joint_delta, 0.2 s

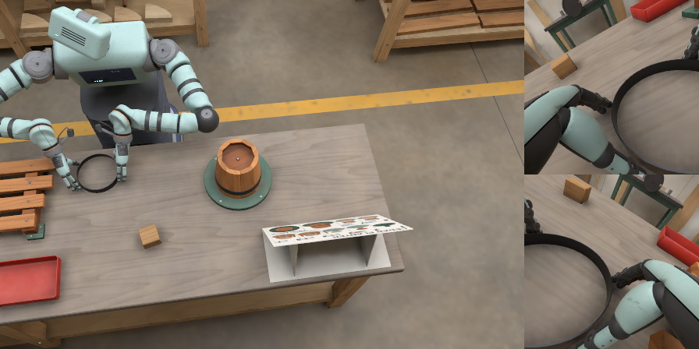R joints 84 79 -60 134 79 -76 109, 509 -138 837, -2 31 -95, 100 4 -1, 81, tips 13 -11 103, 18 88 105, 4 89 105. L joints 94 47 -65 129 84 -113 150, 496 7 838, 4 -31 -95, -99 -15 1, 81, tips 13 10 103, 18 -89 104, 4 -90 105. Torso joints 101. Base. Camera 1346 341 2381, -44 11 -89, 15 99 4

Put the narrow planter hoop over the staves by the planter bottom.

R507483495500497484518500t500500500i500501500m500500500 L505484495489497497505500t500499500i500500500m500500500 B500500500
